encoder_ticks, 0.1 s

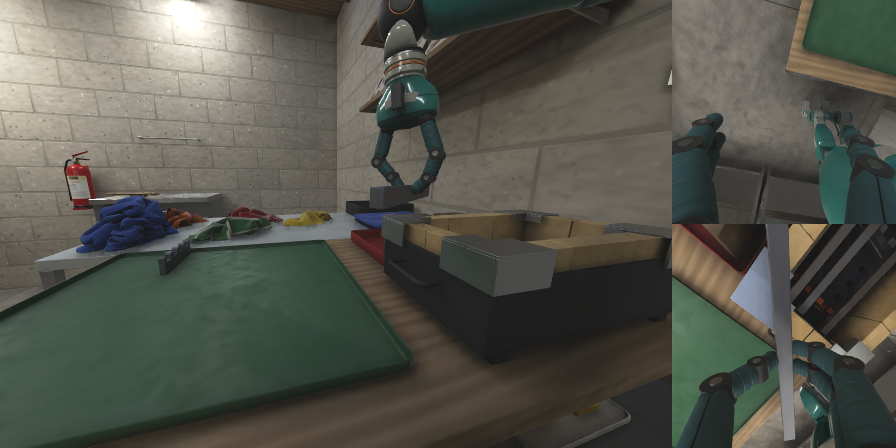R joints 122 83 -92 104 -69 92 13, 461 -298 197, -8 -5 -100, -84 -53 9, 10, tips 0 -13 143, 12 14 146, -12 14 146. L joints 112 114 -59 125 -55 108 -46, 301 364 304, 0 0 -100, 0 -100 0, 126, tips 0 75 145, 12 -74 147, -12 -74 147. Torso joints 436. Base. Head -26 12. Camera 188 -41 207, 88 -43 -20, -43 -90 0
3431,2987,996,3230,1260,3091,2196,10,0,-13,143,12,14,146,-12,14,146,3327,3342,1375,3465,1418,3274,1527,126,0,75,145,12,-74,147,-12,-74,147,436,0,0,2048,1755,2179

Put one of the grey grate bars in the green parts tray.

3427,2878,1001,3186,1245,3066,2076,0,0,15,127,12,-11,134,-12,-12,133,3325,3343,1373,3466,1418,3272,1526,126,0,75,145,12,-74,147,-12,-74,147,436,0,0,2048,1756,2179
